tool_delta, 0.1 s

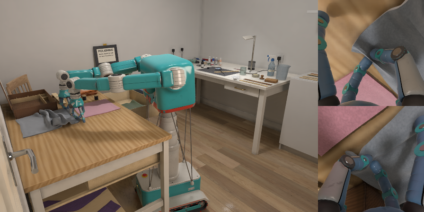R -633 557 1489, -3 100 -2, -73 -4 -69, 0, tips 0 -7 123, 77 0 121, 0 6 123, -76 0 122. L -502 563 1322, -2 100 -1, -73 -2 -68, 1, tips 0 8 120, 75 0 122, 0 -6 118, -79 0 120. Base. Camera 1383, -1 35 94, 100 2 0

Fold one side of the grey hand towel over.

R500498488500500500500t500523482i499500500m500466470r500500500 L500497488500500500499t500483488i501500500m500523481r504500502 B500500500
